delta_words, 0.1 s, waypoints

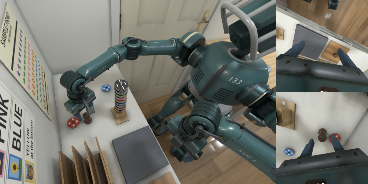R -168 557 303, 2 100 1, -56 1 -83, 56. L 192 470 152, 0 100 0, 61 0 -79, 110. Base. Camera 637, 10 77 62, 99 -13 0

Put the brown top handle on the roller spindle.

R down 12 near 1 cw 1 L right 0 B500500500
